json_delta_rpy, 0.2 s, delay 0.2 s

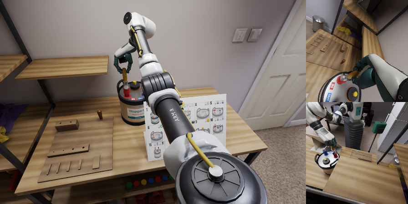R 542 -563 350, 0 0 -100, 87 50 0, 15, tips 15 32 124, 23 62 125, 6 62 125, -10 40 61, -21 40 55. Base. Head -56 38. Camera 53 -78 699, 42 -65 -63, -83 -56 2

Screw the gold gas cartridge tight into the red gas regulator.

{"arm": {"position": {"x": -0.4, "y": 0.0, "z": -0.2}, "rotation": {"roll": 0.0, "pitch": 0.1, "yaw": -10.0}, "grip": 0.01}}
